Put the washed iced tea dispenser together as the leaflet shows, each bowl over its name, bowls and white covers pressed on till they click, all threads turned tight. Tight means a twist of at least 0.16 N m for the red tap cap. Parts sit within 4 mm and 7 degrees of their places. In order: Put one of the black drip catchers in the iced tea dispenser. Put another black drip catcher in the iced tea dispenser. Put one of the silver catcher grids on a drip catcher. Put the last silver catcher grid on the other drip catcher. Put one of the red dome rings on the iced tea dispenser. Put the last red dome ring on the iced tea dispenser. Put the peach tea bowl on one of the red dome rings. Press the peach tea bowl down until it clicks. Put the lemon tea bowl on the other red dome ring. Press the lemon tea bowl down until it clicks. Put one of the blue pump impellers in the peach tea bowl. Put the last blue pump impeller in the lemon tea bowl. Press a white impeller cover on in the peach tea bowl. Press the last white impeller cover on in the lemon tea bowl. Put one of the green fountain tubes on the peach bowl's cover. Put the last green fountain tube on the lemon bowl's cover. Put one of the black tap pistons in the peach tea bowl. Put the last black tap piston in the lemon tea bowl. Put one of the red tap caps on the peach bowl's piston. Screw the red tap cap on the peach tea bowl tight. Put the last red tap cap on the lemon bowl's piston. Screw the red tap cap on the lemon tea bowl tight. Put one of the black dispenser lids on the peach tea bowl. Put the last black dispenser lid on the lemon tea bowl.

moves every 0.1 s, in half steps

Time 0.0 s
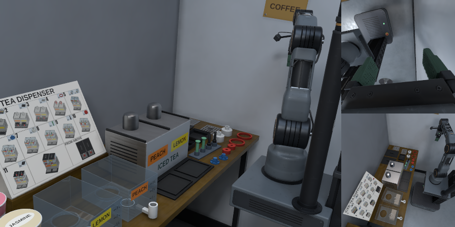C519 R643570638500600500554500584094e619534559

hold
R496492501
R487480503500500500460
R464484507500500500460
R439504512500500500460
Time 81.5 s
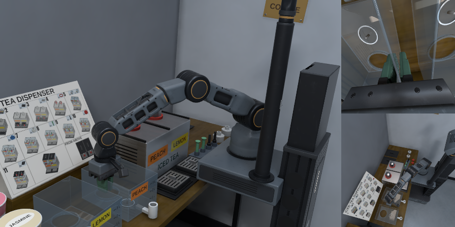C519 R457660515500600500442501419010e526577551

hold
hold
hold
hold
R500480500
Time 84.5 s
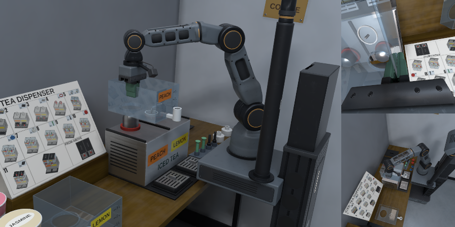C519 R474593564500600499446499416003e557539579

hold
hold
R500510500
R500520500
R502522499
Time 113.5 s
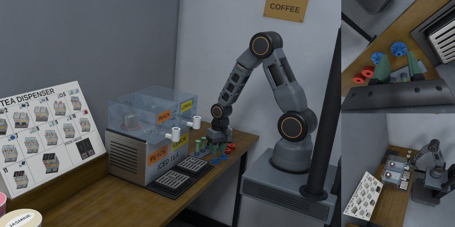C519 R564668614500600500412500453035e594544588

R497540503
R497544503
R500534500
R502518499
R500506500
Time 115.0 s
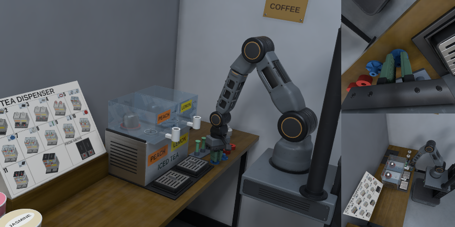C519 R564677615500600500411500454014e588549593

R500458500
R500426500
R500402500
R500386500
R497380497
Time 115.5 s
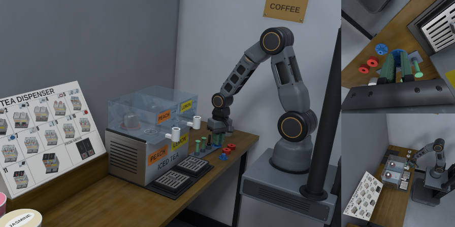C519 R564653614499600500411500454014e602539582

R492378491499498498500
R486380483499496498500
R476386468499494498500
R466392456499494498500
R454404442499492498500
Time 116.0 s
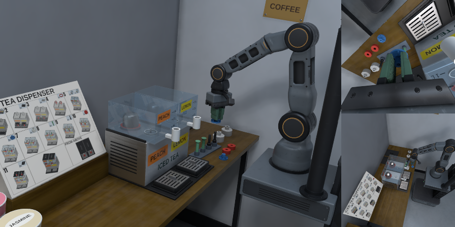C519 R558623607500600500413500450014e618532566

R445416431500492500500
R436428423500492500500
R429436421497490500500
R421440425497490500500
R415440430500490500500
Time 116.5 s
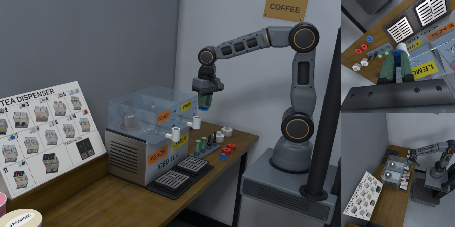C519 R540605587501600501418501443014e619532563

R409440438500490500500
R404440448498490501500
R399442457498492501500
R398444465498492501500
R399456473500492500500
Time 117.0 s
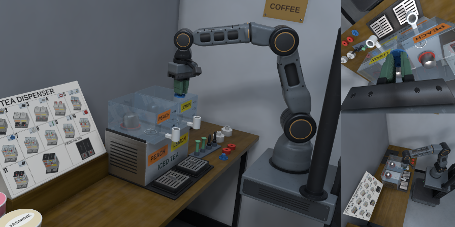C519 R515589576500600500423501437014e601536564

R402472480500492500500
R414500481
R426530484498496501500
R446568488498496501500
R462594492500496500500
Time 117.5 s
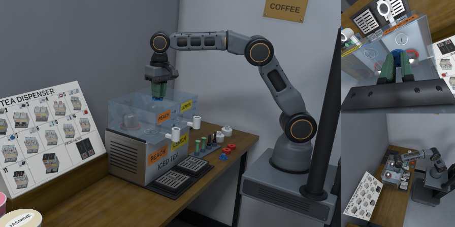C519 R497596571501600500425501433014e581546564

R482606497
R492602499
R498580501
R500554500
R502526499
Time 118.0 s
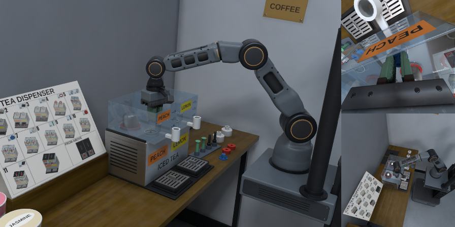C519 R495616571501600500426501433014e577549564

hold
hold
hold
R491510511498500501500
R483522520
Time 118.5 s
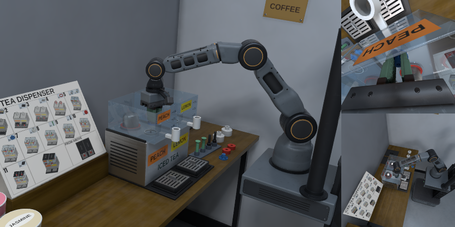C519 R494617572500600500426500433014e576550565

R487530519
R493530511501500502500
R498528501
R498528501
R500526500
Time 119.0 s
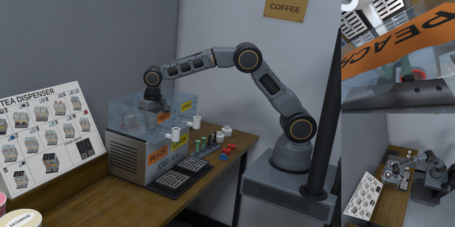C519 R492626574500600500426500433014e573553566

R500520500
R500512500
hold
hold
R500500500500500500512
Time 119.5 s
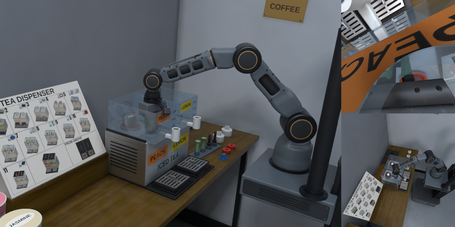C519 R492628574500600500426500433014e572553566

hold
hold
hold
hold
hold
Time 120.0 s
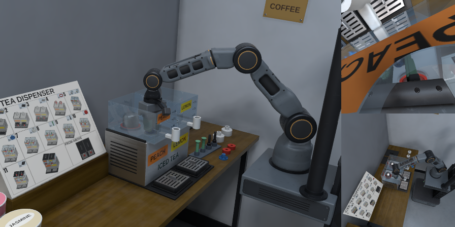C519 R492628574500600500426500433026e572553566

R500498500
R500482500
R500460500500500500510
R500428500
R500402500
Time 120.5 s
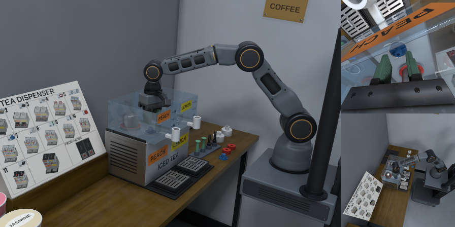C519 R492617574500600500426500433035e574552566

R503386500
R507384499
R518394500500502500500
R534410500500506500500
R555442501500506500500
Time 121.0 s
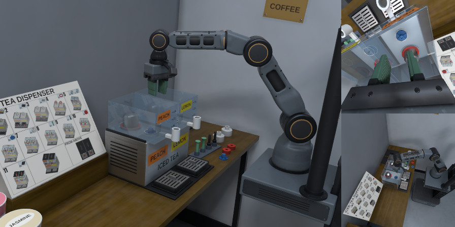C519 R497590574499600500424499435036e580546565

R572474502499506498500
R585508502499508498500
R589530501500510500500
R597548500500510500500
R601556502500512500500
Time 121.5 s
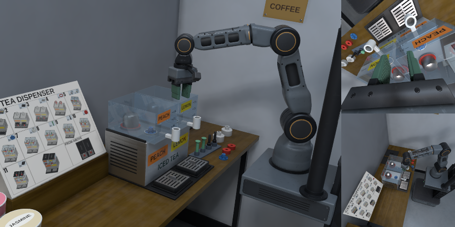C519 R518595574499600500420499440036e602536564

R602562506499514498500
R601566512500514497500
R597568523500514497500
R594570534500514500500
R585570549500514500500
